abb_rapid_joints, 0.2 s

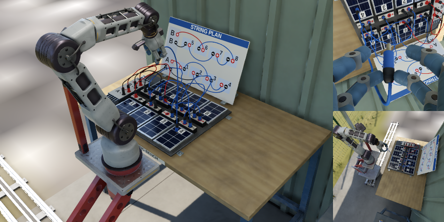R joints -1 -29 125 18 61 -82, 530 75 542, 39 28 -88, 13 93 35, 43, tips 18 -29 147, 18 30 147, -18 14 144, -18 -14 145. Torso joints 513. Camera -415 -1007 1267, 55 60 -58, 71 -70 -6
MoveAbsJ [-1.5,-28.7,124.9,17.7,60.9,-82.3], vmax, fine, tool0;
g_MoveTo 43.3;
Set_thumb [18.4,-29.3,146.8];
Set_index [18.4,30.0,146.9];
Set_middle [-18.4,13.7,144.4];
Set_ring [-18.4,-14.3,144.8];
Set_torso [513.0];

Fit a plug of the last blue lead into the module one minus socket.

MoveAbsJ [-8.5,-28.2,128.3,23.1,53.9,-88.7], vmax, fine, tool0;
g_MoveTo 43.1;
Set_thumb [18.4,-29.2,146.7];
Set_index [18.4,29.9,146.6];
Set_middle [-18.4,-5.0,135.6];
Set_ring [-18.4,4.3,136.1];
